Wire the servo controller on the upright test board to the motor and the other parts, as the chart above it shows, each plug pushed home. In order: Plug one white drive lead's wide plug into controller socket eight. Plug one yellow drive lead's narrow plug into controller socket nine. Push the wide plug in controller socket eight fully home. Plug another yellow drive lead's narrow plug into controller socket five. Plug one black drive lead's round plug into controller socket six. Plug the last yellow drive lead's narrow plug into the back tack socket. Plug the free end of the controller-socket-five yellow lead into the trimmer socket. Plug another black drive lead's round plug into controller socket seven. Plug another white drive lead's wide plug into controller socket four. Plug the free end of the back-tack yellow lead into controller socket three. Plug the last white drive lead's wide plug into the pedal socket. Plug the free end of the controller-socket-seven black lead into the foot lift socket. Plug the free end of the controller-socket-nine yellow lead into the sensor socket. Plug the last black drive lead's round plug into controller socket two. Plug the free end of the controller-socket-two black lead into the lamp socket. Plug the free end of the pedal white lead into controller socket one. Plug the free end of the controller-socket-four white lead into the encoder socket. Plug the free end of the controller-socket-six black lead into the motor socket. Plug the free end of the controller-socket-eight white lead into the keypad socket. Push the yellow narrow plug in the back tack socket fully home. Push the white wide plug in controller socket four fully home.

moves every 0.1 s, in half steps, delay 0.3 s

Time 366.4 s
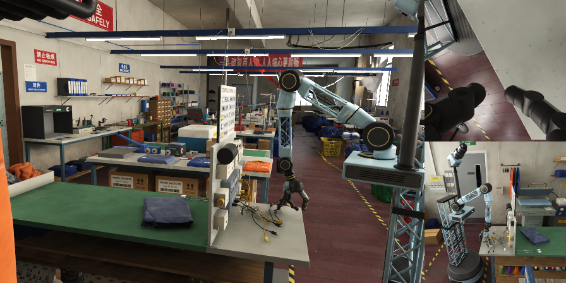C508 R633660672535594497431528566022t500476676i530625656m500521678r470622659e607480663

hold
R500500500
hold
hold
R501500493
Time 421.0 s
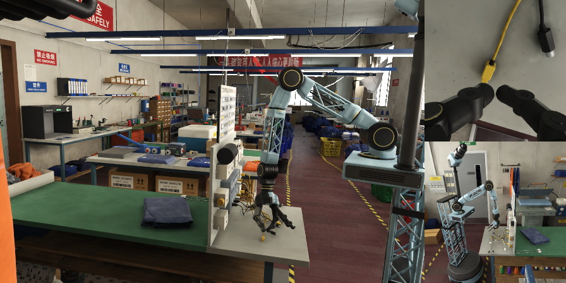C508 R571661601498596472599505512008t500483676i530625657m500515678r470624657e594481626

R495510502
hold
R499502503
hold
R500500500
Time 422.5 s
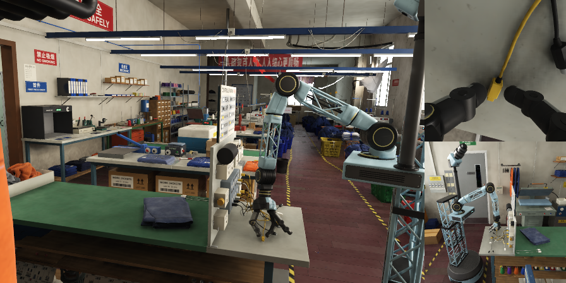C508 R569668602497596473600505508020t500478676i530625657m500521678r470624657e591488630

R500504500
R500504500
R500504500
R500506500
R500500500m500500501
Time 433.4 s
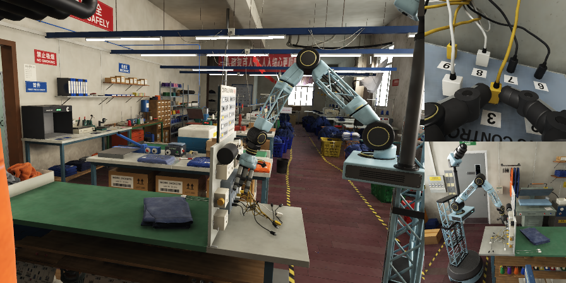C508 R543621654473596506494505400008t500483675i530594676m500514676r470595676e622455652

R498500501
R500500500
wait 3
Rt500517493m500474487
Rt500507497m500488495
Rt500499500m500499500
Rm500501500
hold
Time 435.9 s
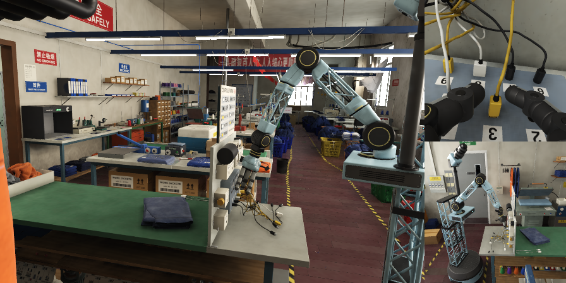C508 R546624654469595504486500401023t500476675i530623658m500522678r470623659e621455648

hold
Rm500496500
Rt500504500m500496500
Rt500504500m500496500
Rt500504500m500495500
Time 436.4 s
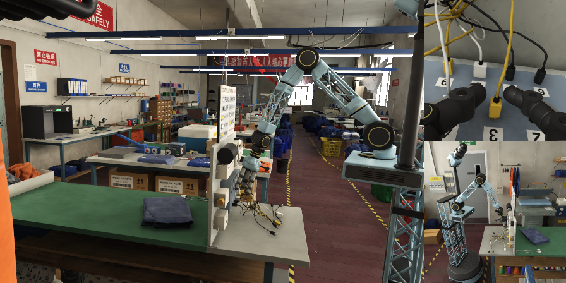C508 R547624654469595504485500401017t500478675i530621660m500519678r470624657e621455647

Rt500504500m500495500
Rt500504500m500495500
Rt500504501m500501500
Rt500504501
Rt500503498i500503498m500491496r500499501
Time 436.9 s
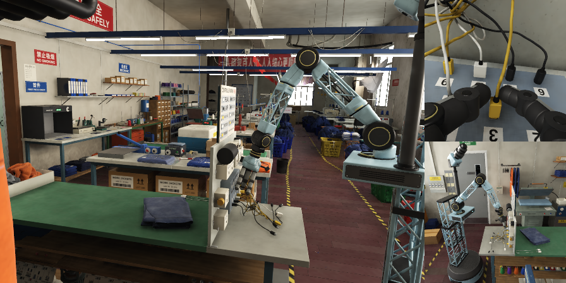C508 R547624654469595504485500401006t500484675i530621660m500513678r470624657e621455647

Rt500507496i500498501m500482493r500495504
Rt500509495i500493505m500481492r500493506
Ri500492506m500483493r500492506
R497498499t500510496i500492506m500483493r500492506
R495496498t500509496i500492505m500484493r500492506
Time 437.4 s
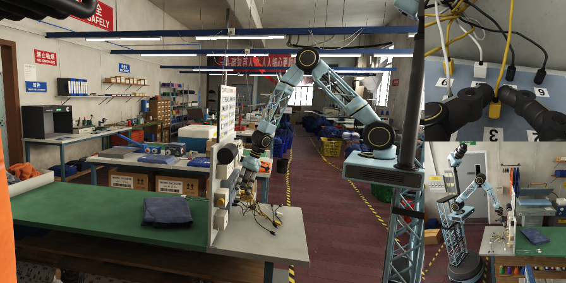C508 R547624654469595504485500401000t500486675i530620661m500510677r470622659e621455647

R490494498t500512495i500492505m500480491r500492505
R486494497t500514494i500492505m500477489r500492505
R484496498t500516492i500492505m500474486r500492505
R482498499t500518491i500492505m500471484r500492504
R480498500t500521490i500492504m500468482r500492504
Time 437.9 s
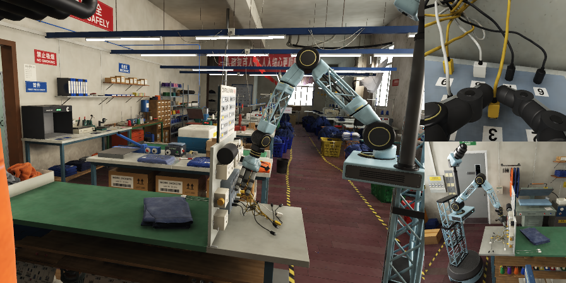C508 R547623653470595504485500401000t500486675i530609669m500509677r470611667e621455648

R480498500t500520490r500493504
R485498500i500496502
Ri500497501r500496502
hold
hold
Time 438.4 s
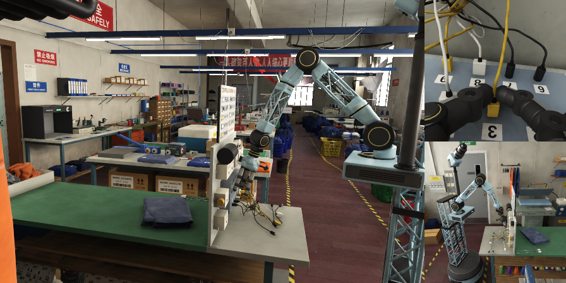C508 R545623654470595504485500401000t500487675i530597675m500509677r470598674e621455649

hold
R488496499
R490496498i500501500m500469482
Rt500514493i500508496m500478488r500508496
Rt500502498i500517491m500495497r500520489
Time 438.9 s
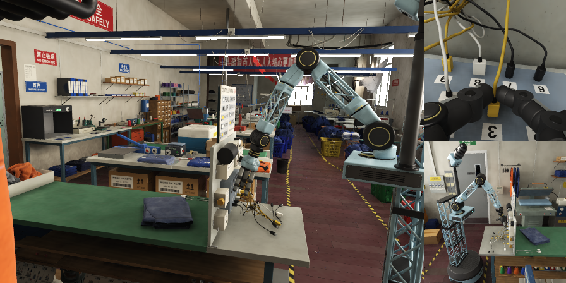C508 R545623653470595504485500401000t500487675i530594676m500509677r470595676e621455649

Rt500494501i500526484m500507501r500523486
R491498500t500494501i500519487m500510501r500519487
Rt500494501i500513489m500510501r500512490
Rt500496501i500505496m500507501r500507494
Rt500497500i500505496m500501500r500504497
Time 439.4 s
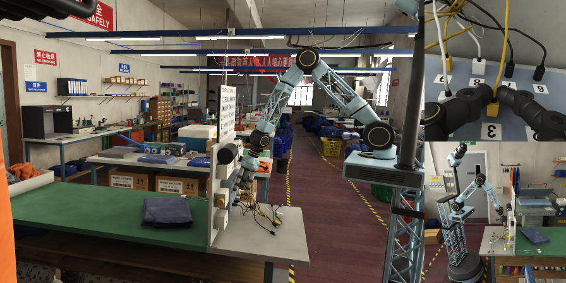C508 R545623653470595504485500401003t500485675i530611667m500511677r470612667e621455648

Rt500499500i500505496
Rt500501500m500498500
hold
Ri500501499
hold
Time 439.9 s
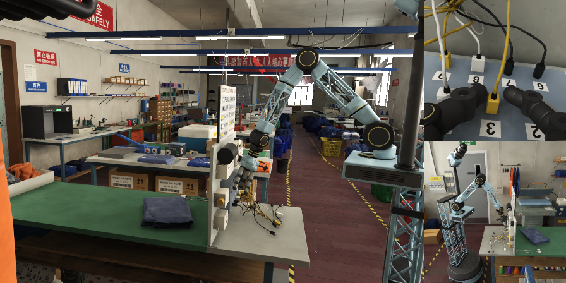C508 R544623653469595504485500401018t500478676i530623658m500519678r470625657e621455648

Rt500498500m500502500
R504498500t500497500m500503500
R510498498
R520494496
R529488492
R542478490
R551466493
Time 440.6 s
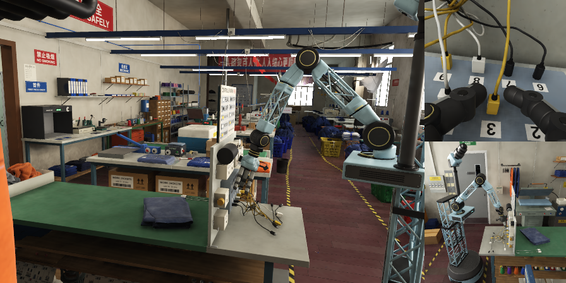C508 R545623653469595504485500401021t500477676i530625657m500521678r470625657e621454647

R561454500499504498500
R568444505500508496500
R572436514499512494500
R573428518499514494500e599448516
R573424523498516495500e601446502
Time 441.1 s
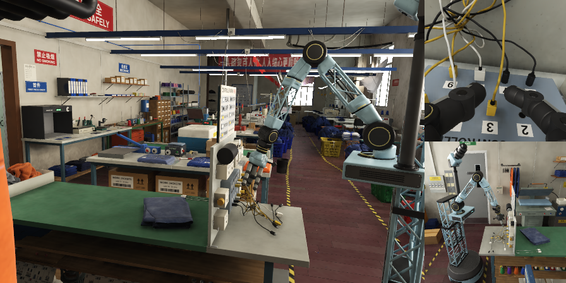C508 R559614652470595505483500401021t500477676i530625657m500521678r470625657e634443644

R573422523497516493500e600448484
R571424523497516493500e597452473
R570426524497516493500e597458468
R571424523497516493500
R572422525497516493500
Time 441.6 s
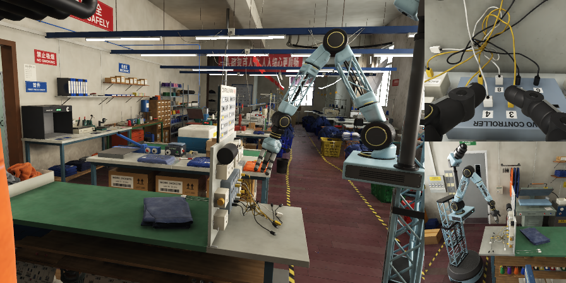C508 R578594657475596508470500404022t500477676i530625657m500521678r470625657e660429641

R574422524497516493500
R571422523497516493500
R564430522497516493500
R555440520497514493500
R540456515498510495500
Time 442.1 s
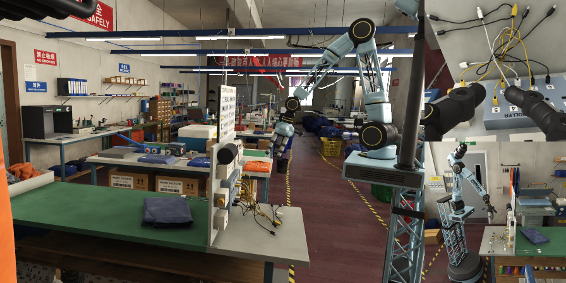C508 R596576663480598509458500409022t500477676i530625657m500521678r470625657e681421630

R526470508498506496500
R513486505
R503496503
hold
hold
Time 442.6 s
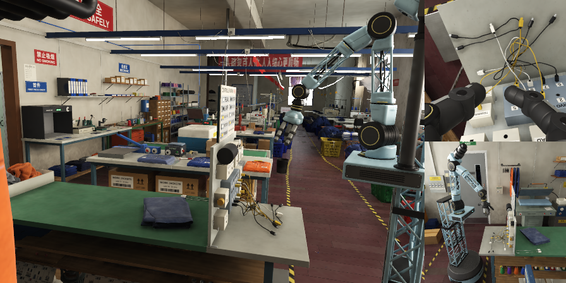C508 R609561668485598509449500414022t500477676i530625657m500521678r470625657e694418614

hold
B500500502
B500500506
B500500511
B500500516
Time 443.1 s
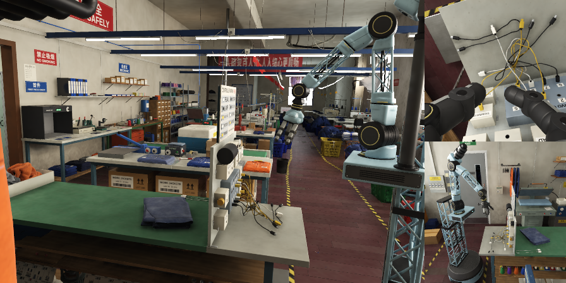C508 R609561668485598509448500414022t500477676i530625657m500521678r470625657e694418614

B500500521
B500500526
B500500531
R499500498 B500500535
B500500540
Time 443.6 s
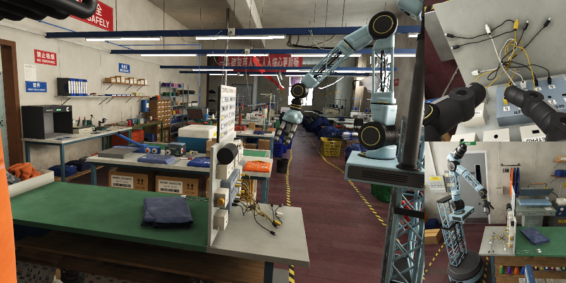C508 R605561661485598508454500411022t500477676i530625657m500521678r470625657e694418613

B500500544
B500500548
B500500551
B500500555
B500500559
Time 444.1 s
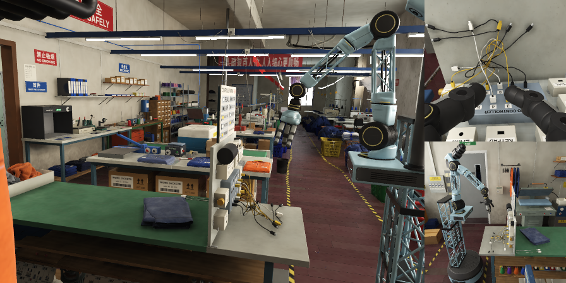C508 R598561645484598506467500406022t500477676i530625657m500521678r470625657e693418610

B500500563
B500500566
B500500569
B500500571
B500500574
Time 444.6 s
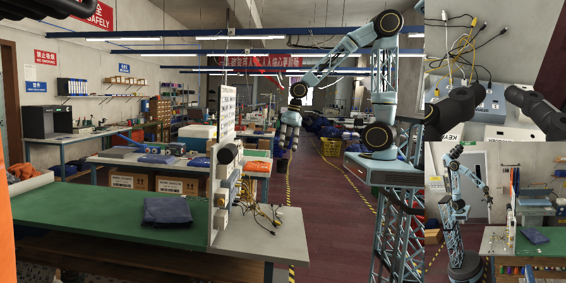C508 R592561616483598502490500400022t500477676i530625657m500521678r470625657e692418604

B500500576
R501500497 B500500578
B500500579
B500500581
B500500582
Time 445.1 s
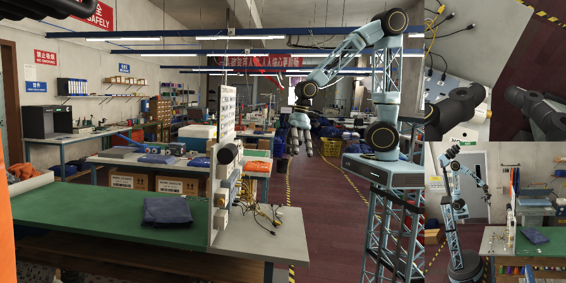C508 R593561581483598497518500402022t500477676i530625657m500521678r470625657e692418598

B500500583
B500500583
B500500583
B500500583
B500500583
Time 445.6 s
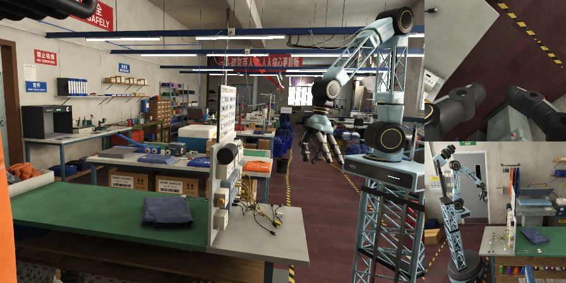C508 R606561546485598492547501412022t500477676i530625657m500521678r470625657e695418592

B500500582
B500500581
B500500580
B500500579
B500500577
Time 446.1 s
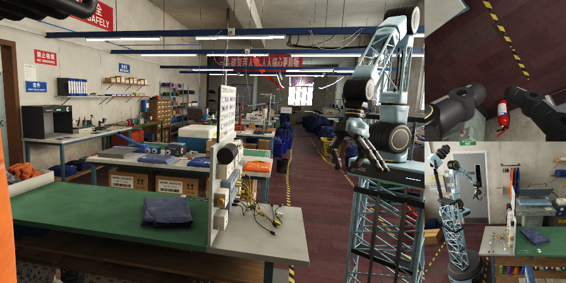C508 R626561518487598488569501428022t500477676i530625657m500521678r470625657e699418587

B500500574
R498498501 B500500572
B500500569
B500500567
B500500564
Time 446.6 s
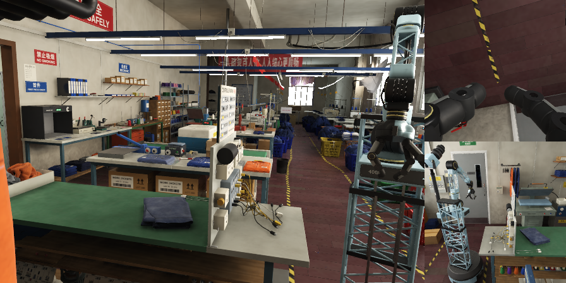C508 R657561495491598485588501453022t500477676i530625657m500521678r470625657e705418583

B500500560
B500500556
B500500553
B500500550
R498500501 B500500545
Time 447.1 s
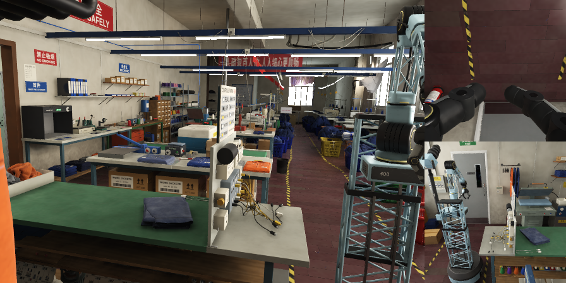C508 R683561484495598483597501475022t500477676i530625657m500521678r470625657e710418581

B500500541
B500500536
B500500532
B500500527
B500500523
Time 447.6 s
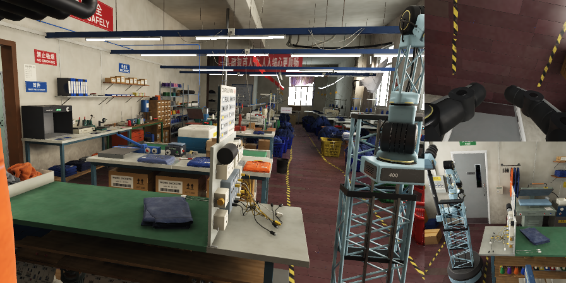C508 R703561481498598483600500491022t500477676i530625657m500521678r470625657e714418581

B500500518
R498500501 B500500513
B500500508
hold
B508500501
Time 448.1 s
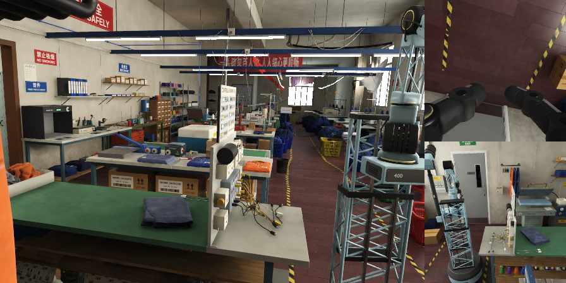C508 R713561480499598483600501499022t500477676i530625657m500521678r470625657e716418581

B521500500
B535500500
B547500500
B555500500
B559500500
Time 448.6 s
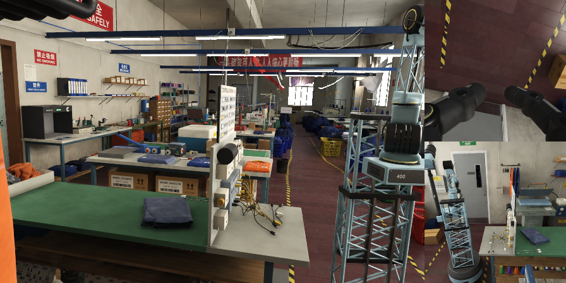C508 R714561472500598482600500500022t500477676i530625657m500521678r470625657e716418573

B558500500
B554500500
B545500500
B533500500
B519500500
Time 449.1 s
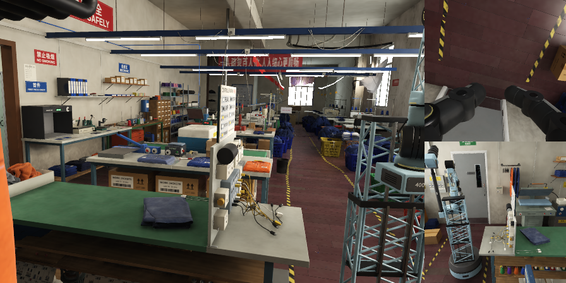C508 R713561442500599483600500500022t500477676i530625657m500521678r470625657e716418543

R500498504 B507500499
B504500495
B507500490
B512500484
B516500478
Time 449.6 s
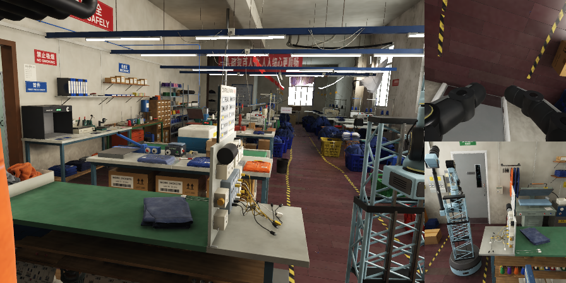C508 R713561433499598483600500499022t500477676i530625657m500521678r470625657e716418533

R498500501 B520500472
B524499466
B528499460
B532499457
R497500499 B536499453
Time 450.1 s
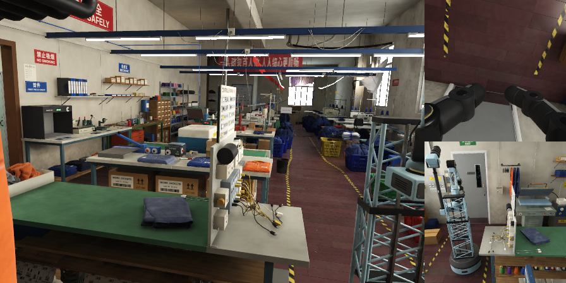C508 R701561424498598483600500490022t500477676i530625657m500521678r470625657e713418524

B540498447
B543498442
B545497439
B548497435
B551497433
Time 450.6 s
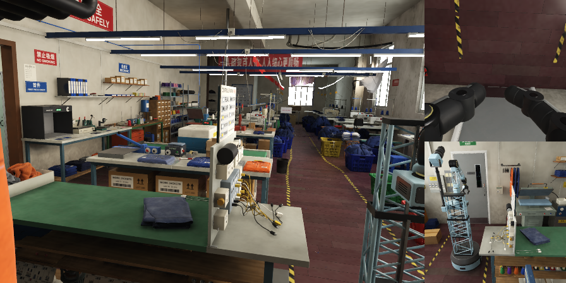C508 R675561409495598483596500472022t500477676i530625657m500521678r470625657e705418505

B553496430
R498500501 B555496426
R497500503499502498500 B557496425
B558496423
R499500498500500500500 B559495421
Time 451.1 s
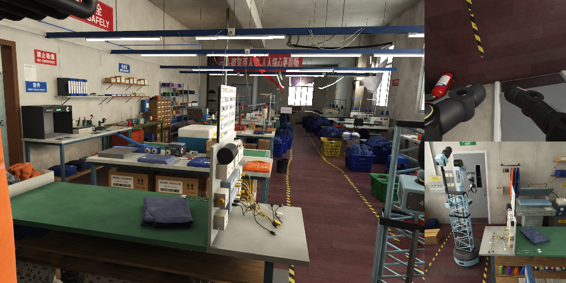C508 R634561397491598485585500448022t500477676i530625657m500521678r470625657e688418482

R500500500 B560495420
B561495420
B561495420
B561495419
B561495420
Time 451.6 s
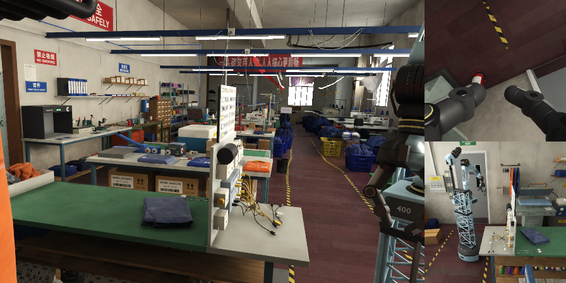C508 R591561395487598488568500427022t500477676i530625657m500521678r470625657e668418465

B560495421
B559495422
B558495424
B556496426
B554496428
